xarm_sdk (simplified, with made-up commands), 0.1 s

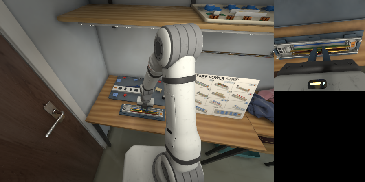R 433 111 46, 0 0 -100, -13 -99 0, 19. Base. Camera 3 153 726, 67 2 -74, 4 -100 0
arm.set_servo_cartesian([433.0, 111.4, 46.2, -180.0, -0.1, -7.4])
arm.set_gripper_position(145)
base.move(0.0, 0.0, 0.0)

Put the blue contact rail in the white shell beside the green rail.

arm.set_servo_cartesian([433.1, 111.4, 48.2, -179.9, -0.1, -7.4])
arm.set_gripper_position(206)
